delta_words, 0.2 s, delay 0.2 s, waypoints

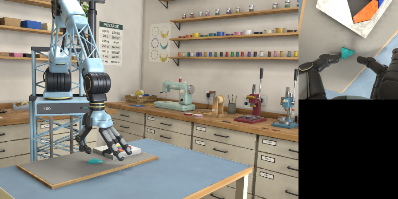R -195 345 1155, 1 100 1, 96 -1 -29, 47, tips 0 -37 158, 30 124 157, 0 34 160, -30 116 165. Camera 1254, 0 11 99, 100 -4 0

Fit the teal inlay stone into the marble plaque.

R right 5 down 5 away 6 tipaway 0 open 1t500500500i500500500m500500500r500506495
